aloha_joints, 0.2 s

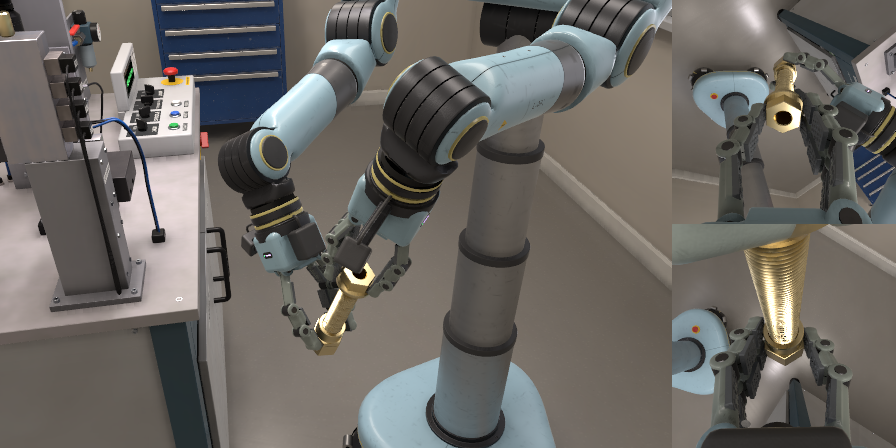R joints 36 -10 45 23 -73 -79, 571 -19 965, 10 52 -85, 98 -19 -1, 36. L joints 48 -13 47 14 -98 -163, 581 30 1083, -10 -37 -92, 11 -93 36, 36. Torso joints 692. Camera 1023 301 1471, -70 -48 -53, -56 83 0
[0.838, -0.221, 0.825, 0.243, -1.710, -2.852, 0.34, 0.623, -0.177, 0.791, 0.403, -1.281, -1.372, 0.34, 0.692]

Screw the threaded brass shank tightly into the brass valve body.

[0.839, -0.221, 0.824, 0.243, -1.712, -2.851, 0.43, 0.619, -0.177, 0.800, 0.406, -1.287, -1.370, 0.00, 0.692]
